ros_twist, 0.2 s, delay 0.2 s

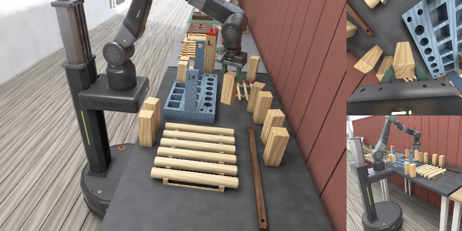R 591 -83 1006, 12 23 -97, -89 46 0, 50. Base. Camera 487 -1086 1454, -12 82 -56, 99 15 1

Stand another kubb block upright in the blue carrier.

twist: {linear: {x: -0.122, y: 0.200, z: 0.004}, angular: {x: -0.01, y: 0.00, z: 0.36}}
gripper: {position: 0.040}
cmd_vel: {linear: {x: 0.000, y: 0.000}, angular: {z: 0.00}}
